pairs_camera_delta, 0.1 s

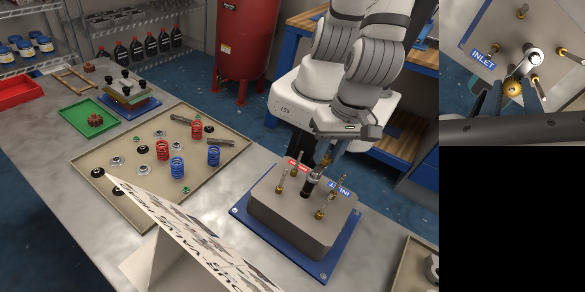R 237 26 576, -6 73 68, -100 0 -9, 26. Base. Camera 570, 6 -73 -68

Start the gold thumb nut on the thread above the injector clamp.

position x=+0 y=-1 z=+0 rotation rx=-1.6 ry=+19.3 rz=+18.1 grip=-25
